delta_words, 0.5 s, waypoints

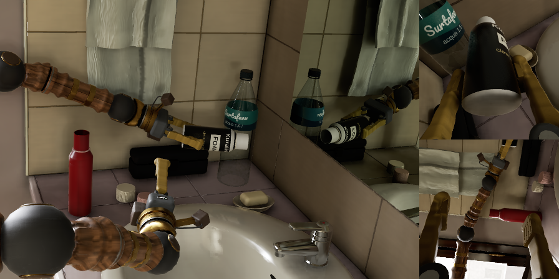R -48 577 1090, -11 -5 99, -18 98 3, 98. L 30 628 1497, 95 31 8, 5 9 -99, 60. Camera 790, 4 39 92, 99 -10 0

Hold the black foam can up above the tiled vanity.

R up 42 away 1 L up 42 tipaway 0 close 9
